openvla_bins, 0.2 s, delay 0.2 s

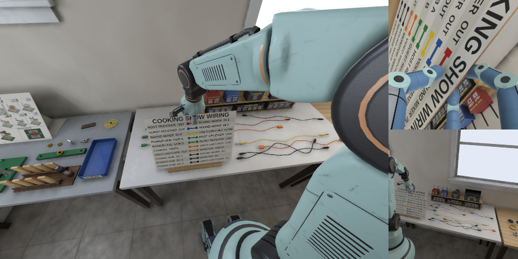R -9 -60 584, -5 37 93, -14 -92 36, 31, tips 0 -23 147, 21 12 147, -20 12 147. Base. Head -8 51. Camera 696, 0 -63 -78

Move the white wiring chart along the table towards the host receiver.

130 134 117 116 129 127 26 128 131 128 126 127 128 130 127 128 128 128 128 128 128
